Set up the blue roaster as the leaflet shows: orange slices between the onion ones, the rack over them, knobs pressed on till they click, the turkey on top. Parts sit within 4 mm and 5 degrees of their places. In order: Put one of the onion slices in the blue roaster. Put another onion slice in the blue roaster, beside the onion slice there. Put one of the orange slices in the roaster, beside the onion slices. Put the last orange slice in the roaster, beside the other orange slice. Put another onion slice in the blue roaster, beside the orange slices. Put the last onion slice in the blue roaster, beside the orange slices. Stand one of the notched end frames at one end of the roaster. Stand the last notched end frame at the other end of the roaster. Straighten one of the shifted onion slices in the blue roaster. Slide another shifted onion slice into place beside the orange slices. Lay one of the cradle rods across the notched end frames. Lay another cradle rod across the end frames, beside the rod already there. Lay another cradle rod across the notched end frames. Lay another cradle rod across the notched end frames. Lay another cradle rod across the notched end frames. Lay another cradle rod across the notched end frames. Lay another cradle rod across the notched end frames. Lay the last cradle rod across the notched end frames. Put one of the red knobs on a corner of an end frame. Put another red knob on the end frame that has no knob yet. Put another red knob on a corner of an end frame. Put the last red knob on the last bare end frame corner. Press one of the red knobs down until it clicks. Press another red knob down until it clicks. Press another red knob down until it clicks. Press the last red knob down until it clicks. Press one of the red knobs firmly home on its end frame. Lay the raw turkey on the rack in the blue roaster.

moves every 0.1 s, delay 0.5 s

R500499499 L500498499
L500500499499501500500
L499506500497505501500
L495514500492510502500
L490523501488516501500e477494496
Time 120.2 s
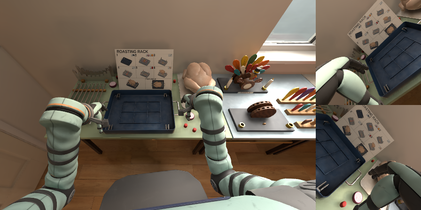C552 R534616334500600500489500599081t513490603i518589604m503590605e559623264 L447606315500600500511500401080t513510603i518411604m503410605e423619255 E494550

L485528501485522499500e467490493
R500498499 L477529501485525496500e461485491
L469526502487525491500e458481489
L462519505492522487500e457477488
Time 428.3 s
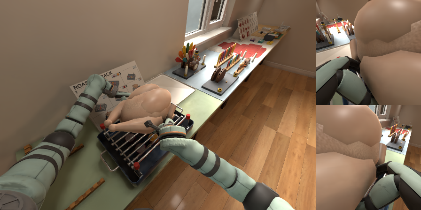C544 R500614333449580532559505581066t524501604i520580606m507580605e567607264 L466614364534580452424493435067t521499604i516420605m504419604e415593301 E516537

R498498498e500494506 L505498495
R498496499e499495506 L505495495
R498493499e499495506 L505493495
R498491499 L505491495
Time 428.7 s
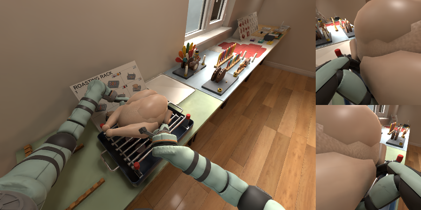C544 R495624333450580533561505579066t524501604i520580606m507580605e565609262 L462623365533581451422493438067t521499604i516420605m504419604e417595300 E516537

hold
hold
R499489499 L506489496
R501491499502499499500 L507491497
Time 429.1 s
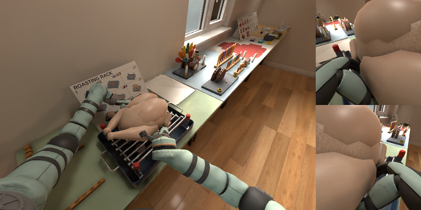C544 R495628333450580533561505579066t524501604i520580606m507580605e566609262 L462627365532581451422493438067t521499604i515420605m504419604e418596300 E516537

R502493500 L509492497503502498500
R503494500503499499500 L509493497
R502493500 L507493497503501498500
R500493499 L506493496
R497494499 L504493496
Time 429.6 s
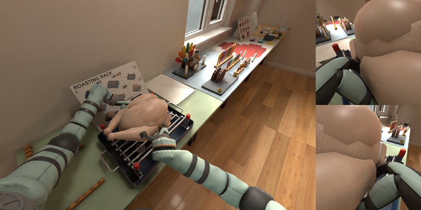C544 R495629333450580533561505579066t524501604i520580606m507580605e566609262 L462628365532581451422493438067t521499604i516419605m504419604e418596300 E516537

R496495499 L502495496
R498497499 L501497497
R499499500 L500498498
R500498499500498498500t499501500i494501499m495498501 L500498499502502499500t498496501i501499500m499502502
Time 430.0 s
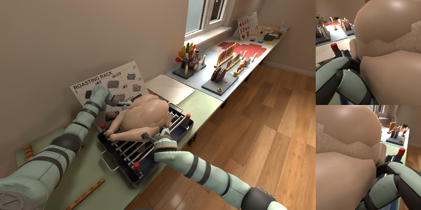C544 R496631333451580534561503579066t525501604i520580606m507580605e567609261 L463630365533581452422495438067t521499604i516419605m504419604e419597300 E516537

R500496497499498497500t496502501i490502499m491496502 L499498500503502499500t495493502m499504503
R501496495499499496500t492502501i490503499m490493502 L498498500503501500500t492491502i499499501m499503502
R503497494499500496500t493502500i496501499m498498500 L498498500503501500500t495495501i500500501m500501500
Rt499501500i502499500m503501499 L499498500t501501500i500501501m500499499
